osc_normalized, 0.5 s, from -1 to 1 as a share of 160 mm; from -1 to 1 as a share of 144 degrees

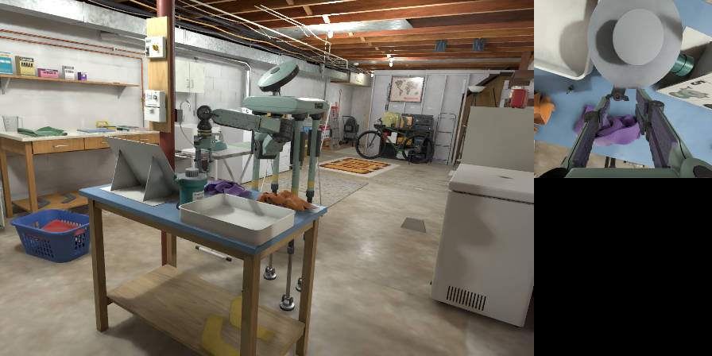R 704 -30 164, 0 0 -100, 29 -96 0, 41. Base. Camera 1850 999 478, -83 -50 -22, -53 85 5

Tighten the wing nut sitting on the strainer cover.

[0.038, 0.065, -0.009, 0.000, 0.000, 0.304, 0.98, 0.000, 0.000, 0.000]
